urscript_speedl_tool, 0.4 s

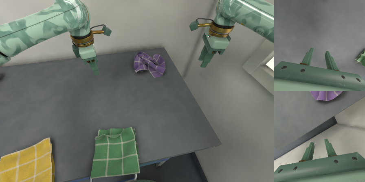R 280 335 422, -1 100 0, 12 0 99, 36. L -174 349 394, 2 100 5, 33 4 -94, 40. Base. Head 0 52. Camera 1324, 0 79 61, 100 0 0

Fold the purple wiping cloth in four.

speedl(in_tool([0.000, 0.000, 0.000, 0.00, 0.00, 0.00]), a=5) # right
rq_move(172) # right
speedl(in_tool([0.100, -0.005, 0.014, 0.06, 0.04, -0.66]), a=5) # left
rq_move(155) # left
set_base([0.000, 0.000, 0.000])
set_head([0.00, 0.00])
